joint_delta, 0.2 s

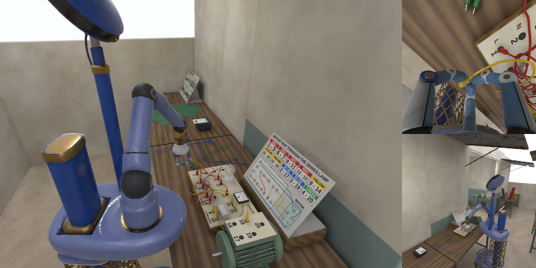R joints -95 38 -23 108 23 38 104, 163 434 126, 0 0 -100, 69 -73 0, 7, tips 0 -14 134, 8 8 131, -6 7 131. Torso joints 585. Base. Camera 310 -622 909, -3 88 -48, 100 4 1

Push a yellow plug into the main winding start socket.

R514441486516454542450493t500508495i494494496m505494495 B500500500
